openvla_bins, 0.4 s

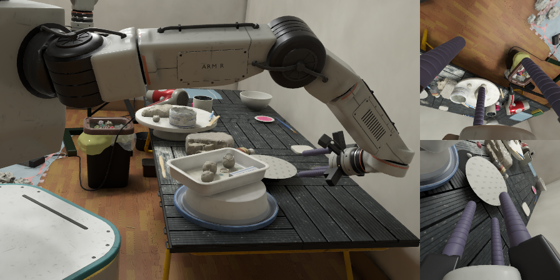R 267 70 1216, -60 13 79, -19 -98 1, 52. L -402 -213 1411, -9 94 33, -82 -26 51, 116. Camera 529, 9 -94 -33

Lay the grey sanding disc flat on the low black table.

125 140 134 139 130 140 108 128 128 128 128 128 128 255
